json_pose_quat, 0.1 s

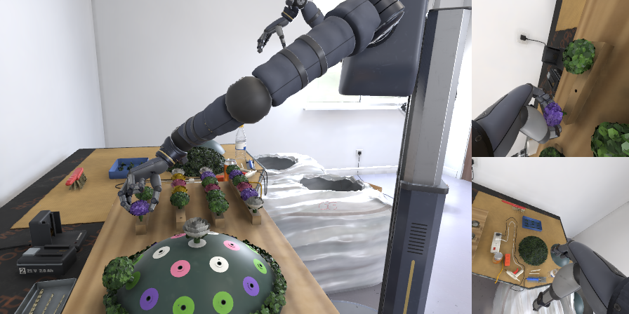R 456 -393 603, 0 0 -100, 100 0 0, 96, tips 15 -12 123, 21 106 124, 4 106 125, -13 107 122, -28 104 102. L 590 385 140, -20 54 -82, -93 -36 0, 41, tips 15 -18 124, 23 -74 126, 6 -74 125, -10 -40 61, -21 -39 55. Base. Camera 71 1004 471, 36 -90 -24, -93 -37 1
{"right": {"position": [0.456, -0.393, 0.603], "rotation": [0.000, -0.707, -0.708, 0.000], "gripper": 0.096, "thumb": [0.015, -0.012, 0.123], "index": [0.021, 0.106, 0.124], "middle": [0.004, 0.106, 0.125], "ring": [-0.013, 0.107, 0.122], "little": [-0.028, 0.104, 0.102]}, "left": {"position": [0.590, 0.385, 0.140], "rotation": [0.171, -0.785, 0.541, 0.247], "gripper": 0.041, "thumb": [0.015, -0.018, 0.124], "index": [0.023, -0.074, 0.126], "middle": [0.006, -0.074, 0.125], "ring": [-0.010, -0.040, 0.061], "little": [-0.021, -0.039, 0.055]}, "base": [0.000, 0.000, 0.000]}

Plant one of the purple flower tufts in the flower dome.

{"right": {"position": [0.456, -0.393, 0.604]}, "left": {"position": [0.587, 0.392, 0.160], "rotation": [0.168, -0.785, 0.542, 0.246], "gripper": 0.025, "thumb": [0.016, -0.028, 0.123], "index": [0.023, -0.069, 0.125], "middle": [0.006, -0.069, 0.124], "ring": [-0.010, -0.040, 0.059], "little": [-0.021, -0.039, 0.054]}}
